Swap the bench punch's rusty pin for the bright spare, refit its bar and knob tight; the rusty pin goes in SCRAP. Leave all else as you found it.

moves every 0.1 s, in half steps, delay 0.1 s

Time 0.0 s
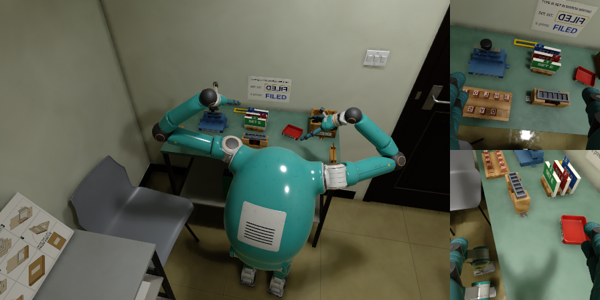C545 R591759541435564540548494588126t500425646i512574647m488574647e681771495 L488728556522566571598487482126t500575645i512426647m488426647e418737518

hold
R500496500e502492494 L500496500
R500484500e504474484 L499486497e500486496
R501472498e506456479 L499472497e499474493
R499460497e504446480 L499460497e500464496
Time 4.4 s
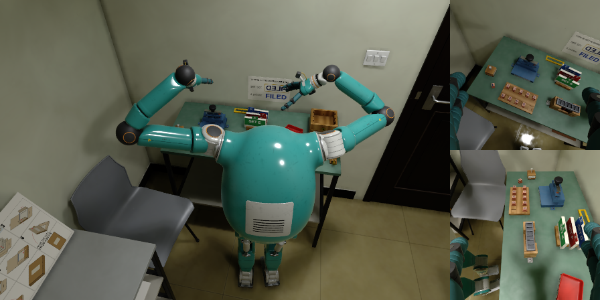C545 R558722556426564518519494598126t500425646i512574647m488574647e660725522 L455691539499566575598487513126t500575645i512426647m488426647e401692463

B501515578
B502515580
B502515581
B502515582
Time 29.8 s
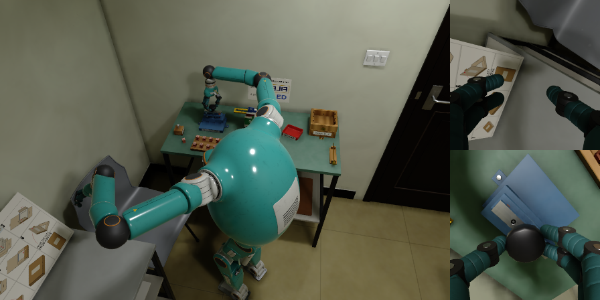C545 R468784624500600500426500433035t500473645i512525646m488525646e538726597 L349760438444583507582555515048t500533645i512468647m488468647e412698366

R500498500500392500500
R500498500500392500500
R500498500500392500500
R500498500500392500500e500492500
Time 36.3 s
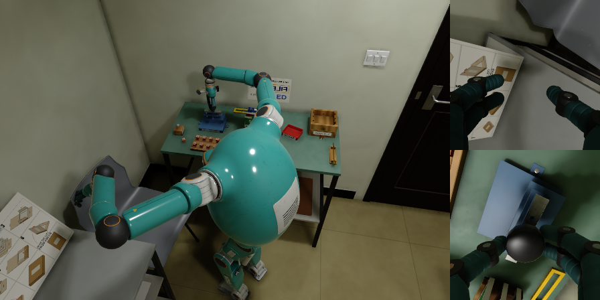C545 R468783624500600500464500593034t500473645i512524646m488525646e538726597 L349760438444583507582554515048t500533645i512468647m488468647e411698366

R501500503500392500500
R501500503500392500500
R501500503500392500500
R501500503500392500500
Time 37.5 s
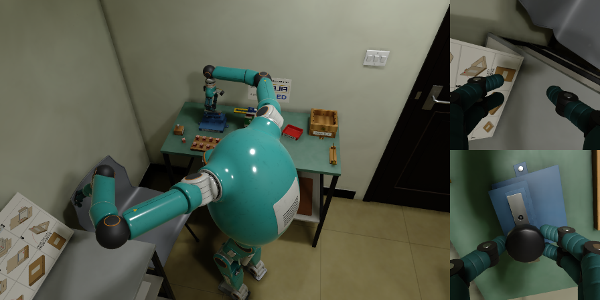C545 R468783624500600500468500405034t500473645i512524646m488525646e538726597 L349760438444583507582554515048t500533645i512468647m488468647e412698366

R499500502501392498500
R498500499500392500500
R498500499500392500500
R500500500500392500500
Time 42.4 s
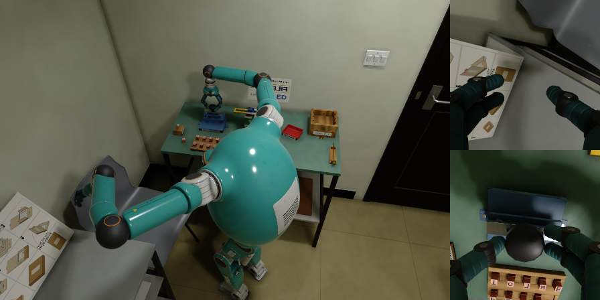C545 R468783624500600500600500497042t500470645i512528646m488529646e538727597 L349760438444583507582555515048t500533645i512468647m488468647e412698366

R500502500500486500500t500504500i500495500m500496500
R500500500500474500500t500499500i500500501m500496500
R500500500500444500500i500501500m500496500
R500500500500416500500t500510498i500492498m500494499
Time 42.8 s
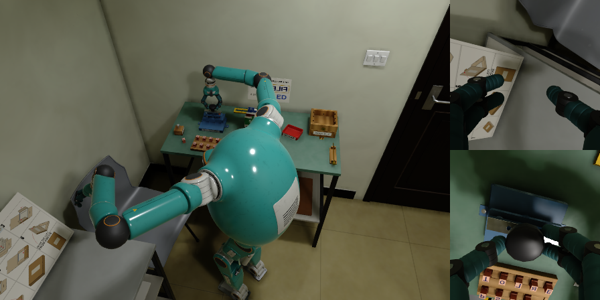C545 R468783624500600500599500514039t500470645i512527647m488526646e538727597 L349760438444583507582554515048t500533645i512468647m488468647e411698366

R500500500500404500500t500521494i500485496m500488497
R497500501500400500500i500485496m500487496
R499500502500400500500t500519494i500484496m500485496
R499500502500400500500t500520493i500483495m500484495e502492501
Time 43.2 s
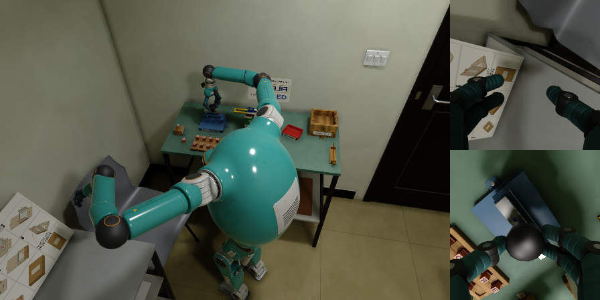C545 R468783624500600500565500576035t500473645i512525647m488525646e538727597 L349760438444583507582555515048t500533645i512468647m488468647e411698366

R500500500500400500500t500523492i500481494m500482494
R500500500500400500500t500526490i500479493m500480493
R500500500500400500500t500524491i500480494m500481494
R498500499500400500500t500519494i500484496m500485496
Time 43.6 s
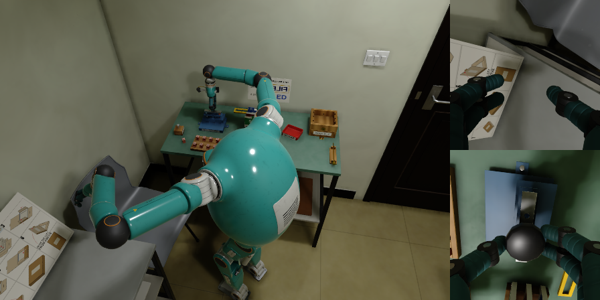C545 R468783624500600500495500600035t500473645i512525647m488524646e538726597 L349760438444583507582555515048t500533645i512468647m488468647e412698366

R498500499500400500500
R498500499500400500500
R498500499498400499500t500522492i500482494m500483494
R498500499498400499500t500524491i500480493m500481493e497492501
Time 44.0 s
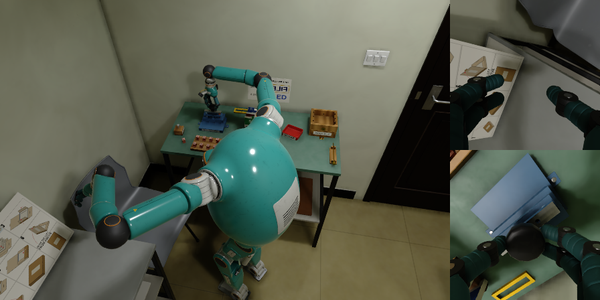C545 R468783624500600500435500576035t500473645i512525647m488525646e538726597 L349760438444583507582555515048t500533645i512468647m488468647e412698366

R498500499500400500500t500527489i500478492m500479492
R498500499500400500500m500480493
R500498500500400500500t500524491i500481494m500482494
R500496500500400500500t500527490i500479493m500480493
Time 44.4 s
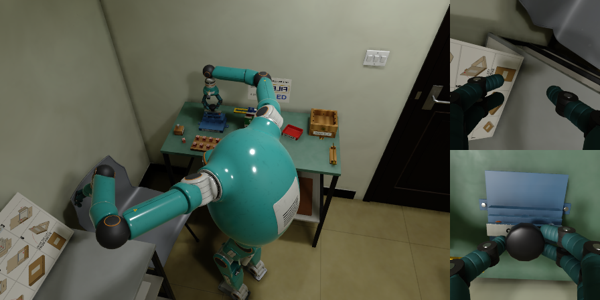C545 R468783624500600500400500502034t500473645i512525647m488524646e538725597 L349760438444583507582555515048t500533645i512468647m488468647e412698366

R500494500500400500500
R500494500501408498500
R500498500501442498500
hold
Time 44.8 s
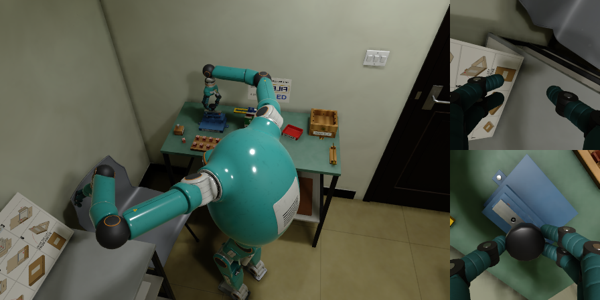C545 R468782624500600500422500437034t500473645i512525647m488524646e538725597 L349760438444583507582555515048t500533645i512468647m488468647e412698366

Rt500524491i500481494m500482494
R500500500500500500500t500519494i500485496m500486496
hold
R501496498500502500500
R499484491500514500500i500484495
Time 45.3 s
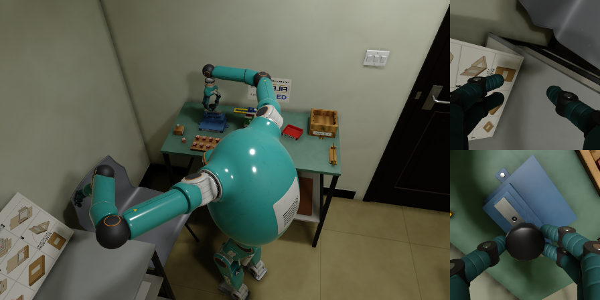C545 R468782624500600500425500434035t500473645i512525647m488524646e538726597 L349760438444583507582555515048t500533645i512468647m488468647e412698366

R497472481500530500500e503482499
R491478468500548500500e503484499
R491494459500564500500
R491510458500570500500t500520493m500484495
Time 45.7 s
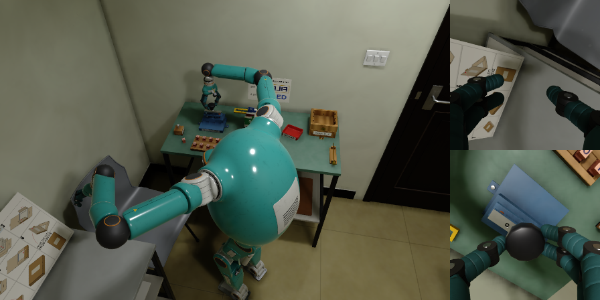C545 R467778620500600501412500452035t500473645i512525647m488524646e539723597 L349759438444582507582555515048t500533645i512468647m488468647e412698366

R492514462499570502500t500523492i500481494m500482494
R493536469499566502500t500525490i500479493m500480493
R496560479500558500500t500527490m500479493
R497576490498538499500
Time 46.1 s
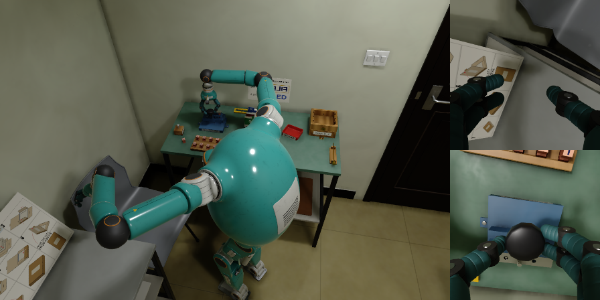C545 R465782612500600500400500502035t500473645i512525647m488524646e539725597 L349760438444583507582555515048t500533645i512468647m488468647e412698366

R499580497499520502500t500524491i500480493m500481493
R500568500t500518494i500484495m500485495
R500548500500502500500
R502532501
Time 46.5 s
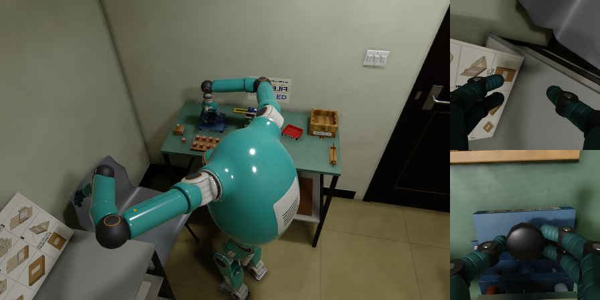C545 R465798610500600500402500521035t500473645i512525647m488524646e539733597 L349760438444583507582554515048t500533645i512468647m488468647e412698366

R500524500t500519494
R500512500
hold
hold
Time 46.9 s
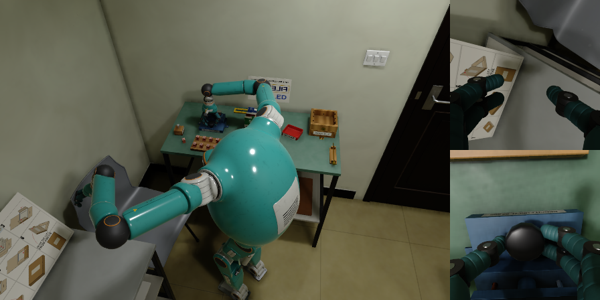C545 R465804611500600500402500521035t500473645i512525647m488524646e538735596 L349760438444583507582555515048t500533645i512468647m488468647e412698366

hold
R500500500t500510497i500492498m500493498
Rt500501500i500499500m500499500
Rt500499500i500501500m500501500
R500496500t500498500i500503500m500503500
R500476500t500497500i500504500m500504500e501482503
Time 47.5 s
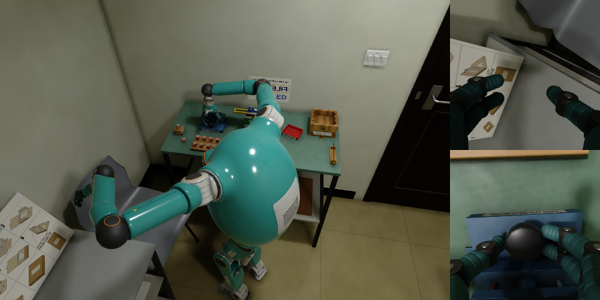C545 R465804611500600500402500521038t500471646i512526647m488526647e538735596 L349760438444583507582555515048t500533645i512468647m488468647e412698366

R498452499500504500500t500496500i500506500m500506500
R498436499500530500500t500497500
R502434501500556500500i500503500m500503500
R502440505500570500500
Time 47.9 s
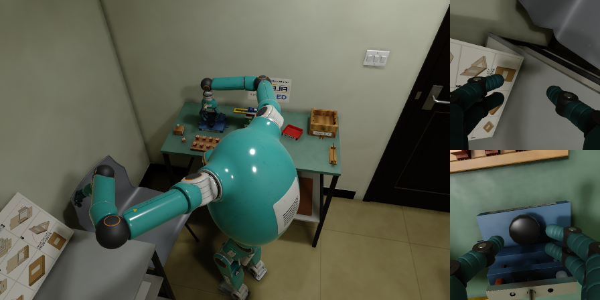C545 R465793611500600500407500536047t500467645i512532647m488531647e539731597 L349760438444583507582555515048t500533645i512468647m488468647e412698366

R502454512500576500500
R503466519500580500500
R505478524500580500500
R507488531500578500500e497490501
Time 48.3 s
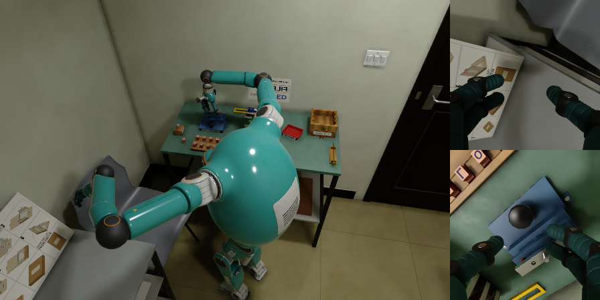C545 R466783614500600500442500581048t500467645i512532647m488532647e539727597 L349760438444583507582554515048t500533645i512468647m488468647e412698366

R506494533500578500500e497492501
R505498535500578500500e496498500
R506502533500574500500e496502500
R507508526500558500500e498502499
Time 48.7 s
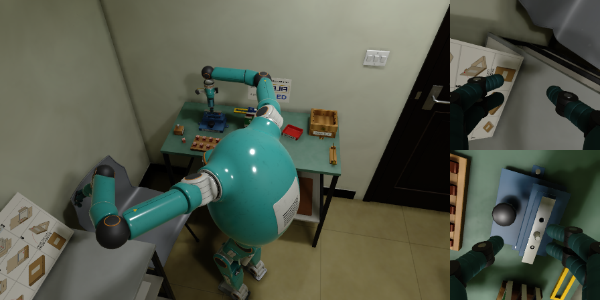C545 R467782621500600500497500600048t500467645i512532647m488532647e538726597 L349760438444583507582555515048t500533645i512468647m488468647e412698366

R504516517500538500500
R503510510502518501500
R501504503
R500500500500500500500
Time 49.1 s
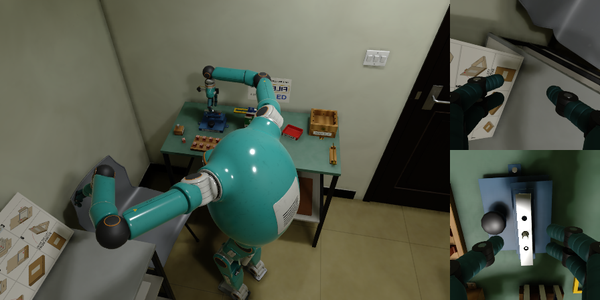C545 R468784624500600500521500598048t500467645i512532647m488532647e538726597 L349760438444583507582554515048t500533645i512468647m488468647e412698366

hold
hold
R500512500t500504500i500495500m500496500
R501524498t500505500i500494500m500495500
R501530498t500505500m500495500
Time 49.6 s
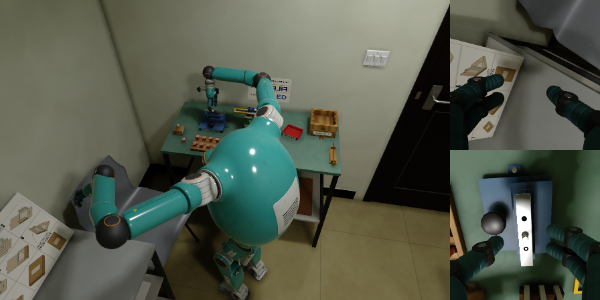C545 R468785624500600500521500598047t500467645i512532647m488531647e538727597 L349760438444583507582555515048t500533645i512468647m488468647e412698366

R501526498t500505500i500494500m500495500
R501516498t500505500i500494500m500495500
Rt500505500i500494500m500495500
Rt500505500i500494500m500495500
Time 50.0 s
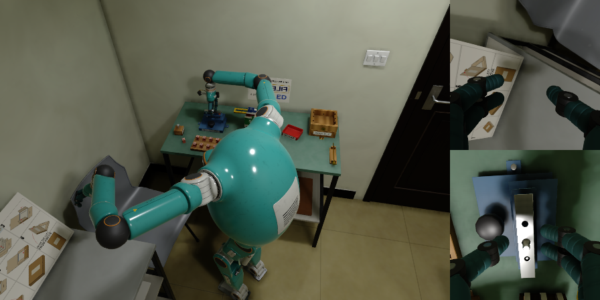C545 R468791624500600500521500598034t500474645i512524647m488525647e538729597 L349760438444583507582554515048t500533645i512468647m488468647e412698366

Rt500505500i500494500m500495500
Rt500505500i500494500m500495500
Rt500505500i500494500m500495500
Rt500505500i500494499m500495500
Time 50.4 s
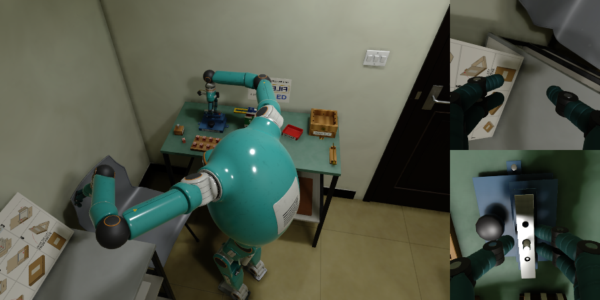C545 R468791624500600500521500598022t500480645i512518647m488519647e538729597 L349760438444583507582555515048t500533645i512468647m488468647e412698366

Rt500505500i500499499m500495500
Rt500505500m500499500
Rt500502499i500495499m500498499
Rt500505498i500491498m500495498
Rt500508496i500488497m500491497
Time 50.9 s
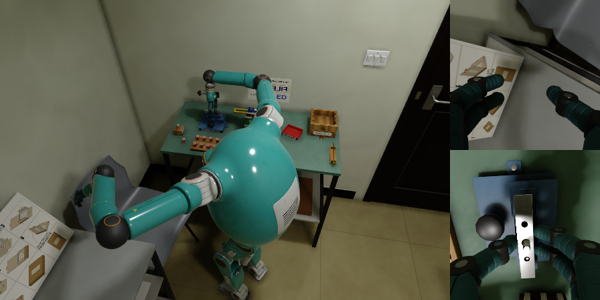C545 R468791624500600500521500598015t500484646i512516647m488517647e538729597 L349760438444583507582555515048t500533645i512468647m488468647e412698366

Ri500490496
R498498499t500509496i500490496
R498486499m500492497
R498474499
R500468500
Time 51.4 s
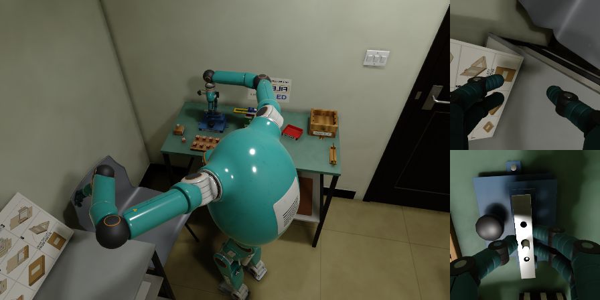C545 R468790624500600500521500598013t500485645i512515647m488516647e538729597 L349760438444583507582554515048t500533645i512468647m488468647e412698366

R501470498
R501480498
hold
hold
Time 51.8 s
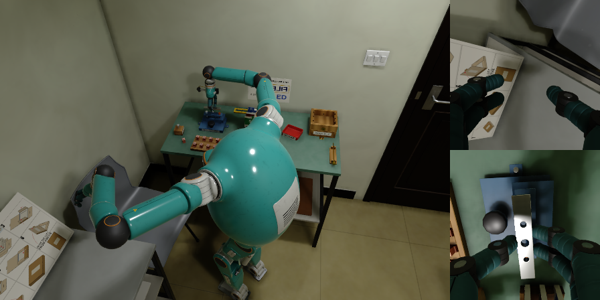C545 R468784623500600500521500598013t500484645i512515647m488515646e538727597 L349760438444583507582555515048t500533645i512468647m488468647e412698366

hold
hold
R499474497506494502500
R497450492509488506500
R492446482513482512500
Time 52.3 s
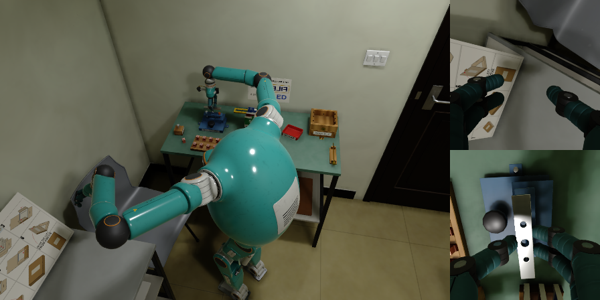C545 R468782624499600501519499598013t500484645i512515647m488515646e539726597 L349760438444583507582554515048t500533645i512468647m488468647e412698366

R491456475516476513500
R491466470519474512500
R489472469519474512500
R486476471519474512500
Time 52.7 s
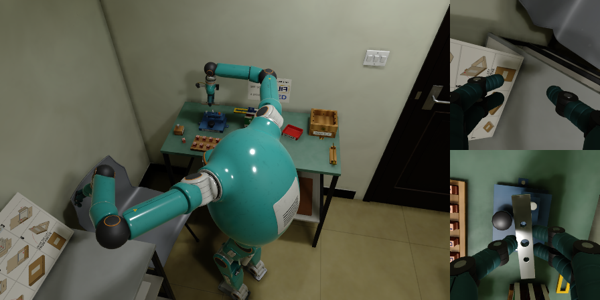C545 R466772619489599512503488599013t500484645i512515647m488515646e545721597 L349760438444583507582555515048t500533645i512468647m488468647e412698366

R488478471520476510500
R489480469520476508500
R489480469520476508500
R489480469522476509500
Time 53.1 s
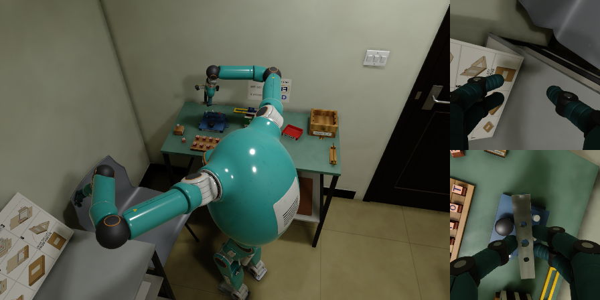C545 R463767613478595524486472595013t500484645i512514647m488515646e550718596 L349760438444583507582555515048t500533645i512468647m488468647e412698366

R488480471523476507500
R486480471524476505500
R488480471524478505500
R492484477517484505500
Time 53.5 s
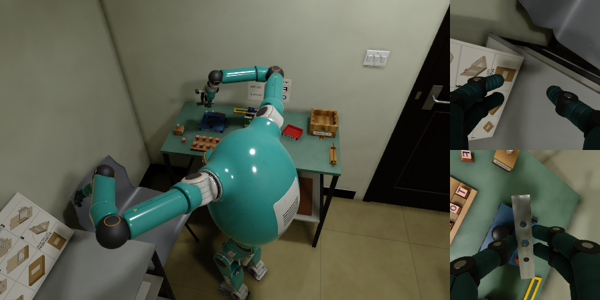C545 R460763606468588535472455585013t500484645i512514647m488515646e553717596 L349760438444583507582555515048t500533645i512468647m488468647e412698366

R493488484512488503500e503490499
R495494491508494501500
hold
hold
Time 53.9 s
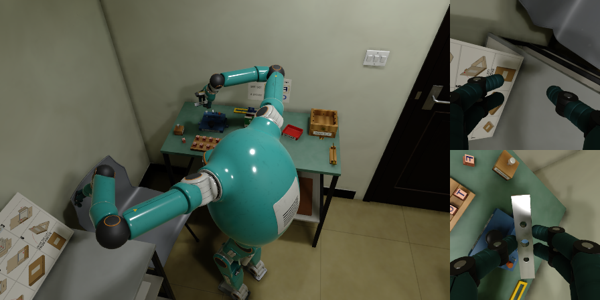C545 R458760603462583541465446576013t500484645i512514647m488515646e553715596 L349760438444583507582554515048t500533645i512468647m488468647e412698366

hold
B500500498
B500499493
B500499486
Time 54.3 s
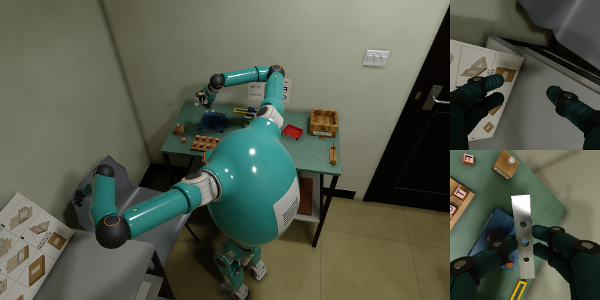C545 R459760603462583542466446577013t500484645i512514647m488515646e554715595 L349760439444583507583555515048t500533645i512468647m488468647e411698367

R502500501 B499499479
B499498472
B499497465
B498497458
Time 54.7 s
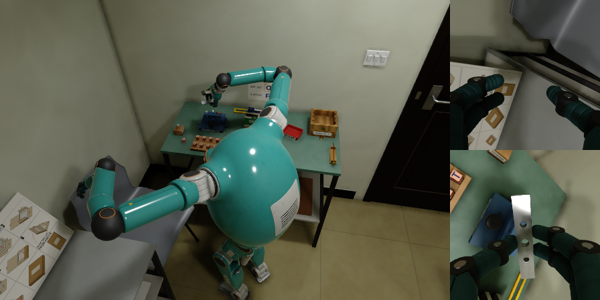C545 R470760606465583544471446579013t500484645i512514647m488515646e562715593 L349760450445583511583554509048t500533645i512468647m488468647e406698373

B498497452
B498497447
Rt500510496i500492498 B498496441
B498496436
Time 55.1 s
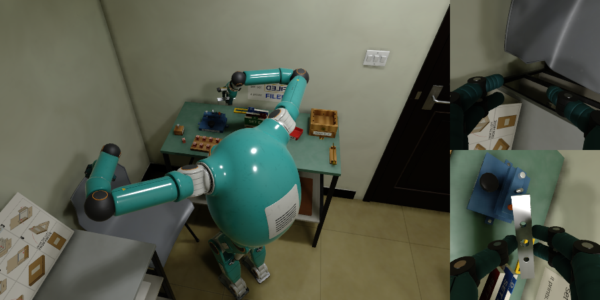C545 R494760611472583549484446582013t500484645i512514647m488515646e582715584 L350760476447583519584554496048t500533645i512468647m488468647e396698389

B497496432
B497495428
B497495424
B497495422
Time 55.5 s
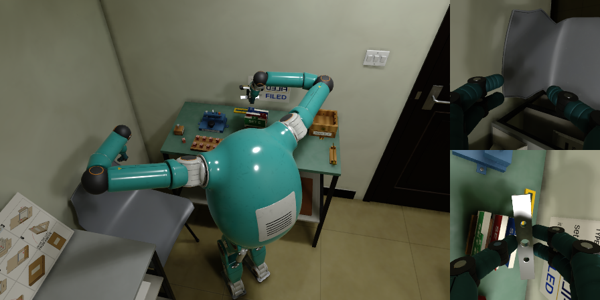C545 R528760612484583554501446584013t500484645i512515647m488515646e607715568 L359760510453583530581554478048t500533645i512468647m488468647e385698415

B497495420
B497495418
B497495417
B497494417
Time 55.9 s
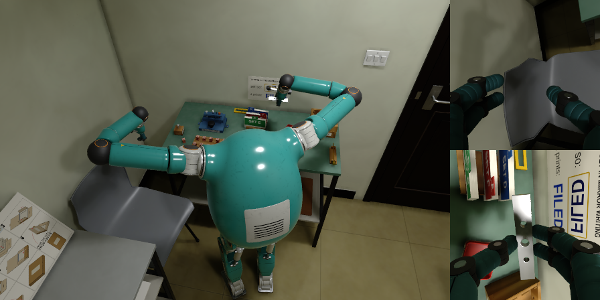C545 R566760604497583556522446581013t500484645i512515647m488515646e632715541 L377760547461583541573554459048t500533645i512468647m488468647e380698448

B497494418
B497495419
B497495421
R498498499 B497495423
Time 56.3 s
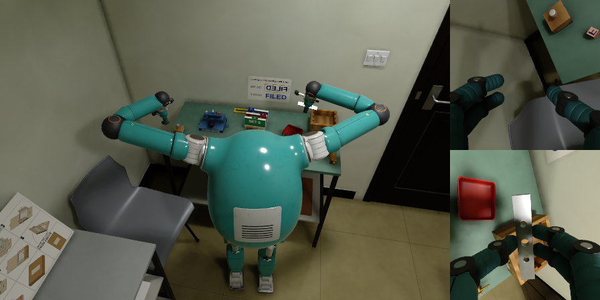C545 R603760586511583555542446573013t500484645i512515647m488515646e651715509 L405760578473583549561554442048t500533645i512468647m488468647e383698482

B497495426
B497495429
B497496433
B498496438
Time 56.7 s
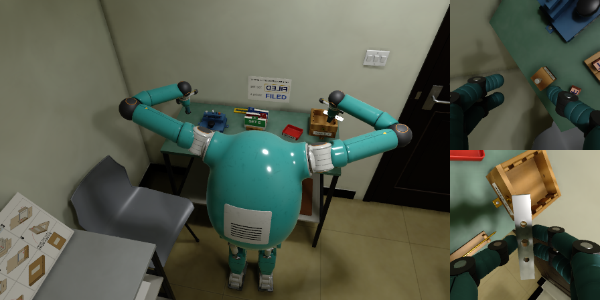C545 R630760563523583551557446562013t500484645i512515647m488515646e660715476 L436760599485583554546554430048t500533645i512468647m488468647e393698511

B498496444
B498497449
B498497455
B499497461
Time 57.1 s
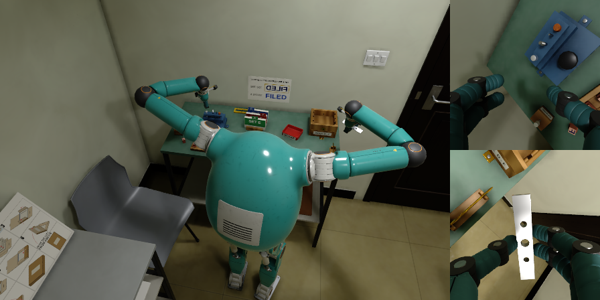C545 R647760542532583547566446551013t500484645i512515647m488515646e662715450 L461760610494583556534554423048t500533645i512468647m488468647e404698531

B499498468
Ri500491497m500493498 B499499475
B499499482
B500499489
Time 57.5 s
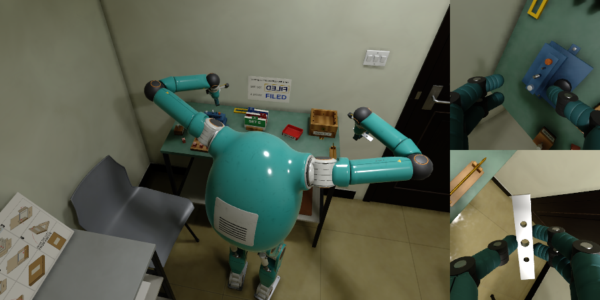C545 R654760529536583543571446545013t500484645i512514647m488515646e660715435 L476760614499583556527554420048t500533645i512468647m488468647e413698542

hold
hold
hold
hold
